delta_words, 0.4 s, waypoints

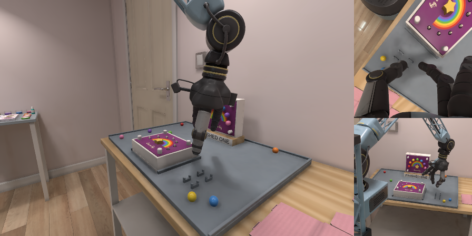R 60 168 440, -17 98 8, 27 -3 96, 28, tips 0 -27 176, 30 123 159, 0 24 178, -30 125 157. Camera 280, 0 22 98, 100 1 0

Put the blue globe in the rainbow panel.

R right 18 down 34 near 116 tipnear 5 cw 23 tipright 9 close 1t500500500i500502498m500500500r500499501
